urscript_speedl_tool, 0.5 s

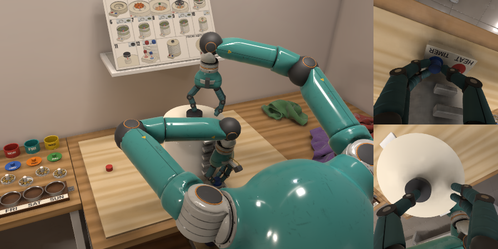R 74 595 1073, -3 100 1, 99 3 -13, 60, tips 0 -39 145, 12 38 147, -12 37 146. L 116 807 960, -9 98 17, -79 4 -61, 18, tips 0 18 145, 12 -18 146, -12 -17 147. Base. Camera 874, 1 52 85, 100 -1 0

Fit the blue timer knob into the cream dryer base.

speedl(in_tool([0.000, 0.000, 0.000, 0.00, 0.00, 0.00]), a=5) # right
rq_move(129) # right
set_thumb([0.000, 0.000, 0.000]) # right
set_index([0.000, 0.000, 0.000]) # right
set_middle([0.000, 0.000, 0.000]) # right
speedl(in_tool([0.001, -0.001, 0.010, 0.00, 0.00, 0.00]), a=5) # left
rq_move(214) # left
set_thumb([0.000, 0.014, 0.005]) # left
set_index([0.000, -0.011, 0.002]) # left
set_middle([0.000, -0.013, 0.004]) # left
set_base([0.000, 0.000, 0.000])
